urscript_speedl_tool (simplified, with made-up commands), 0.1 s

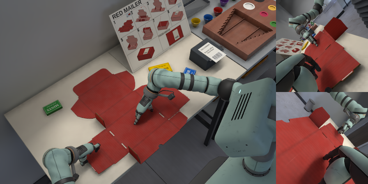R 8 1106 690, -1 100 0, -74 -1 -68, 61, tips 13 -12 103, 12 86 105, 5 37 61. L -198 1100 504, 12 99 12, -67 17 -73, 28, tips 14 -11 92, 13 -65 91, 5 -37 62. Base. Camera 1116, -1 80 60, 100 1 0

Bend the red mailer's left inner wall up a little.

right: speedl(in_tool([0.000, 0.000, 0.000, 0.00, 0.00, 0.00]), a=5)
right: rq_move(112)
right: set_thumb([0.000, 0.000, 0.000])
right: set_index([0.000, 0.000, 0.000])
right: set_middle([0.000, 0.000, 0.000])
left: speedl(in_tool([0.004, -0.037, -0.058, 0.00, 0.00, 0.00]), a=5)
left: rq_move(178)
left: set_thumb([0.000, 0.000, 0.000])
left: set_index([0.000, 0.000, 0.000])
left: set_middle([0.000, 0.000, 0.000])
set_base([0.000, 0.000, 0.00])
